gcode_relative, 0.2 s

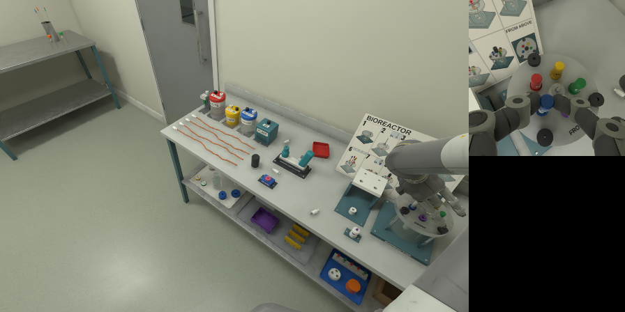R 629 -309 231, 30 -60 -75, -85 -52 8, 10, tips 0 -18 174, 30 95 176, 0 15 177, -30 95 176. Base. Camera 18 179 879, 67 20 -72, 28 -96 0

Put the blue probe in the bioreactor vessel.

G91 G1 X0.2 Y0.6 Z-24.8 A0.0 B0.0 C0.0 S0.0
